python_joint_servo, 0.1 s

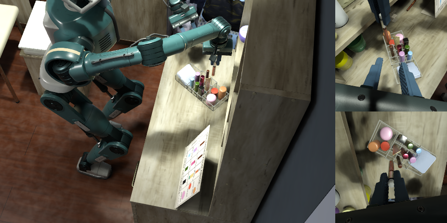R joints 114 -5 -127 58 -47 73 131, 542 27 196, 0 2 -100, -99 -13 0, 11. L joints 57 60 -58 134 -120 58 4, 439 117 205, 54 -53 -66, -83 -48 -30, 32. Torso joints 337. Base. Camera 556 -1139 1722, -9 51 -86, 98 18 1
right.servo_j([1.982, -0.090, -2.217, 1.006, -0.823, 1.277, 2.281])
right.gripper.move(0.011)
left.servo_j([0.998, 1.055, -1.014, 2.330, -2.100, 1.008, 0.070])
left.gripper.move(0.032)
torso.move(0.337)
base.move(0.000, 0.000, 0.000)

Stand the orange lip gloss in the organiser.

right.servo_j([1.924, -0.101, -2.207, 0.998, -0.899, 1.267, 2.290])
right.gripper.move(0.000)
